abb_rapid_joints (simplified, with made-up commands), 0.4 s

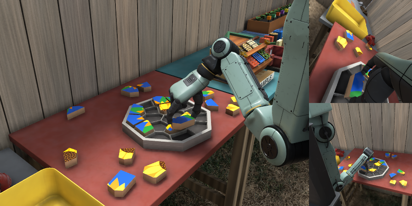R joints 34 -8 128 39 -106 -81, 415 -75 92, 18 -11 -98, 51 86 0, 46, tips 20 13 149, 20 102 150, 8 54 75, -13 51 67. Torso joints 727. Base. Camera -37 667 606, 54 -70 -47, -79 -61 0
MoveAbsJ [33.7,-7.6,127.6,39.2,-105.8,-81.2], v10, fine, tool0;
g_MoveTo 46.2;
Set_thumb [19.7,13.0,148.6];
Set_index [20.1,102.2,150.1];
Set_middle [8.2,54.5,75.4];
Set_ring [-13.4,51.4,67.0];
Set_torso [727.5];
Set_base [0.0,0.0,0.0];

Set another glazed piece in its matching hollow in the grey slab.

MoveAbsJ [32.3,-9.0,128.4,40.7,-108.0,-83.9], v80, fine, tool0;
g_MoveTo 30.9;
Set_thumb [20.7,31.7,146.7];
Set_index [21.1,84.4,149.1];
Set_middle [8.2,54.6,75.4];
Set_ring [-13.4,51.0,67.2];
Set_base [-0.1,0.0,0.0];
